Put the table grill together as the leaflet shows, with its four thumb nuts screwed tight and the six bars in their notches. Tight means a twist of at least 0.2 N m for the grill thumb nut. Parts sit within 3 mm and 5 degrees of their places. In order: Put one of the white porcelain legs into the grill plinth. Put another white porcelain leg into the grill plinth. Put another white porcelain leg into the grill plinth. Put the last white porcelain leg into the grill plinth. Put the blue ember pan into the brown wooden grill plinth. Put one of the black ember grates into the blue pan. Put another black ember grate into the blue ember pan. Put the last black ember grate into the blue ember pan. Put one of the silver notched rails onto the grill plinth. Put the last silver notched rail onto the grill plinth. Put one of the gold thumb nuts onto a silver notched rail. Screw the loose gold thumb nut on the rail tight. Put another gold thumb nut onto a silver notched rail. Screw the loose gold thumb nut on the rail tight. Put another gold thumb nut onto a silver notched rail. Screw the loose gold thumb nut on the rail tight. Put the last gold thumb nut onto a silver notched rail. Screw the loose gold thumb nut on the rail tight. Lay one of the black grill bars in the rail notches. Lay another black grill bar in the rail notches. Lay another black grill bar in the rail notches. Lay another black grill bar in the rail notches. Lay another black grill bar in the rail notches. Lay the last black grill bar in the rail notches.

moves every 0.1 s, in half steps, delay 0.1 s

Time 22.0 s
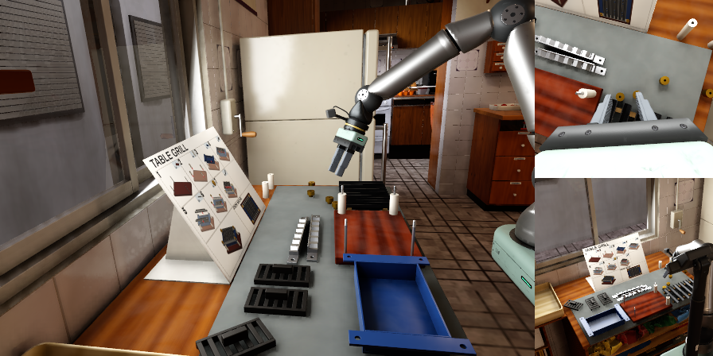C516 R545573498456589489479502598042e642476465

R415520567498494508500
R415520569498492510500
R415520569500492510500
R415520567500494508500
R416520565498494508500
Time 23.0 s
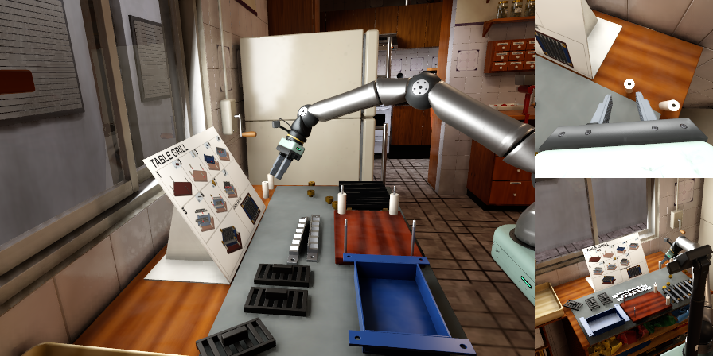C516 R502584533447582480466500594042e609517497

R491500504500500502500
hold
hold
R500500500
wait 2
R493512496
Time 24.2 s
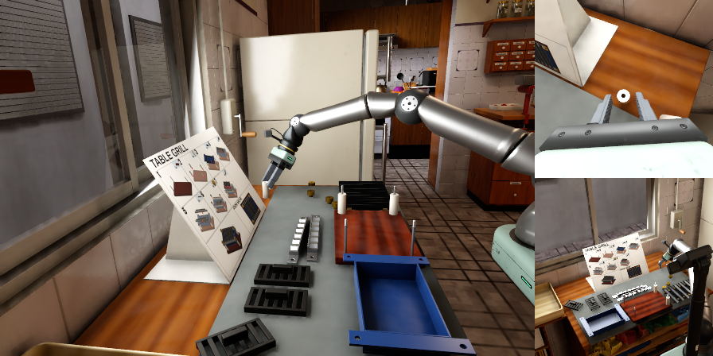C516 R494592533446582480465500594042e602527498

R492510498
hold
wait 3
R500500500500500500473
hold
hold
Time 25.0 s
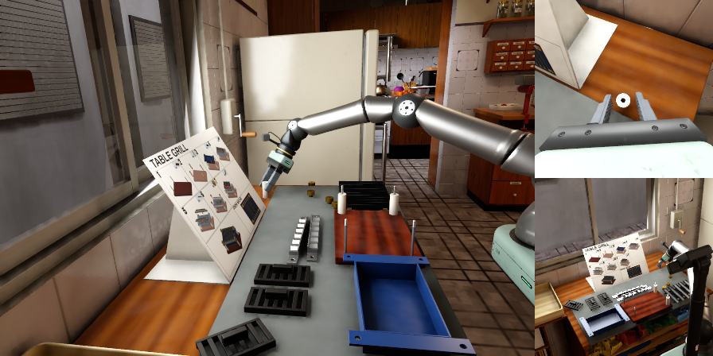C516 R493594532446582480466500594037e601530498

hold
R500492500
R500476500500500500492
R500458500
R500448500
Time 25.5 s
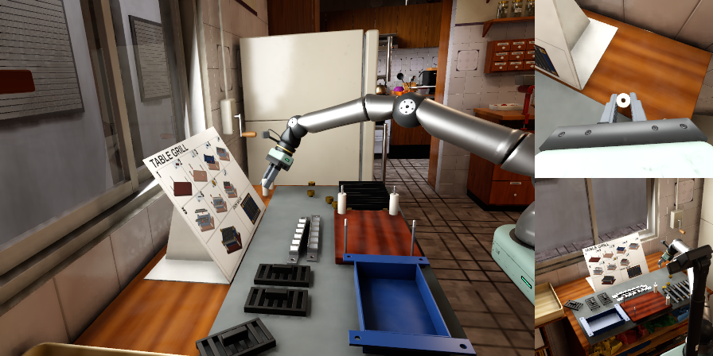C516 R493591532446582480466500594021e601529498

R502458500
R502482500
R500496500
hold
hold
R509494479500492500500
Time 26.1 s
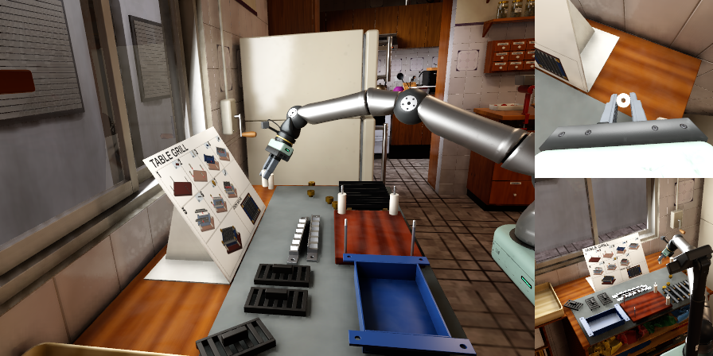C516 R493584532446582480466500594021e601527496

R516488454500484500500
R526480428500478500500
R532476409500472500500
R539472398500468500500
R541474398500466500500
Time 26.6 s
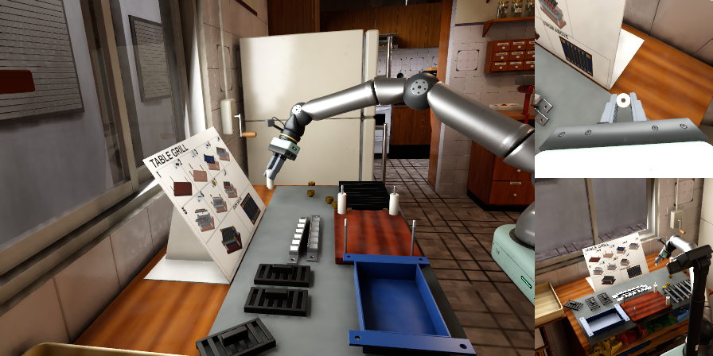C516 R498580517450582472451500587021e607515494

R539474396498466498500
R539474396498466498500
R539474396500466500500
R541472398500466500500
R539472398498466500500
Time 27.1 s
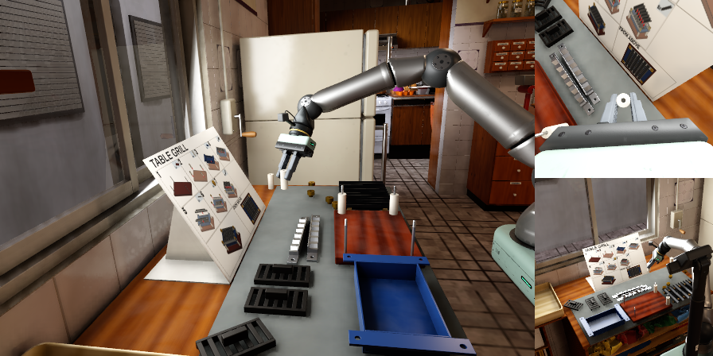C516 R509573489461582458426499567021e615501487

R539474398498466500500
R541474398500468498500
R541472398500468498500
R539474398498466500500
R541474400498466500500
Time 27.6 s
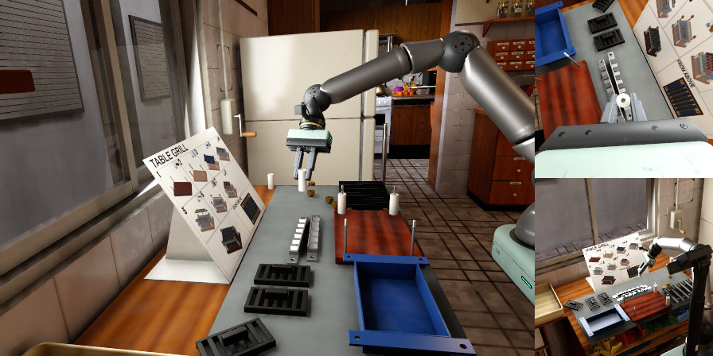C516 R521565460477582448409500541021e620492479

R541474400500468500500
R541472400500468500500
R541474400500466500500
R540476402500468500500
R536480414498472500500
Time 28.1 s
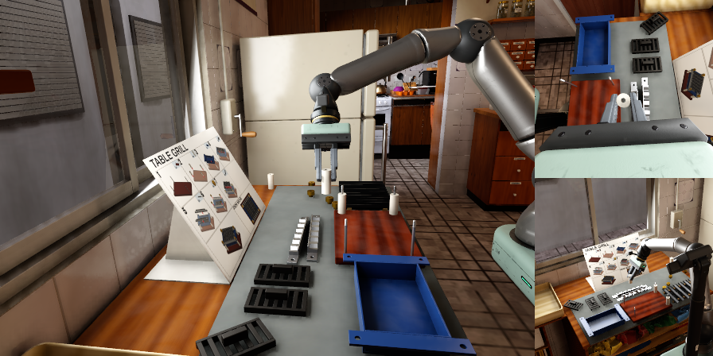C516 R532558432494582443400500510021e623486470

R530490429498476498500
R518512455500484498500
R507526477500492500500
R501520494
hold
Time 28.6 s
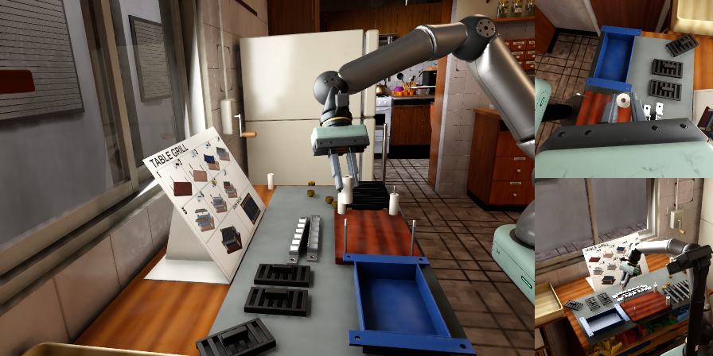C516 R539558415506582443400500491021e621486466

hold
hold
hold
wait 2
R500516500
R498532500
